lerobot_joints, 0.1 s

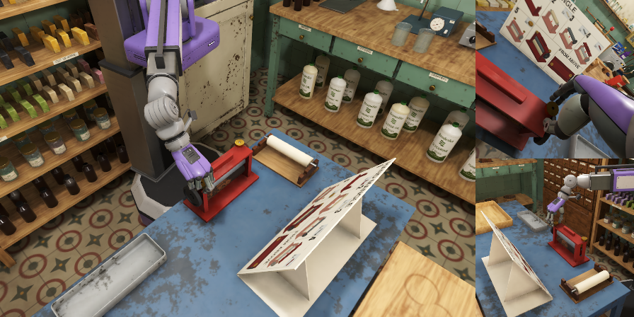R joints 52 84 78 27 -60 -51, 493 -438 145, -5 2 -100, 98 -17 -5, 37, tips 15 21 122, 24 74 123, 6 73 123, -8 31 74, -18 32 67. Torso joints 693. Base. Camera 877 -885 852, -35 60 -72, 85 52 2
{"j1.pos": 52.2, "j2.pos": 83.6, "j3.pos": 77.7, "j4.pos": 26.6, "j5.pos": -60.2, "j6.pos": -50.6, "grip.pos": 40, "thumb_x.pos": 14.9, "thumb_y.pos": 21.5, "thumb_z.pos": 121.7, "index_x.pos": 24.0, "index_y.pos": 74.0, "index_z.pos": 123.0, "middle_x.pos": 6.3, "middle_y.pos": 73.4, "middle_z.pos": 122.6, "ring_x.pos": -8.1, "ring_y.pos": 30.9, "ring_z.pos": 74.5, "little_x.pos": -18.3, "little_y.pos": 31.8, "little_z.pos": 67.3, "t1.pos": 693.4, "forward.pos": 0.0, "left.pos": 0.0, "turn_left.pos": 0.0}

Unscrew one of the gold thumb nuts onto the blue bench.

{"j1.pos": 47.5, "j2.pos": 83.3, "j3.pos": 46.2, "j4.pos": 7.5, "j5.pos": -49.4, "j6.pos": -12.7, "grip.pos": 40, "thumb_x.pos": 14.6, "thumb_y.pos": 21.1, "thumb_z.pos": 122.0, "index_x.pos": 23.8, "index_y.pos": 73.6, "index_z.pos": 122.9, "middle_x.pos": 6.3, "middle_y.pos": 73.7, "middle_z.pos": 122.6, "ring_x.pos": -8.7, "ring_y.pos": 31.3, "ring_z.pos": 76.7, "little_x.pos": -18.2, "little_y.pos": 32.6, "little_z.pos": 68.9, "t1.pos": 693.4, "forward.pos": 0.0, "left.pos": 0.0, "turn_left.pos": 0.0}
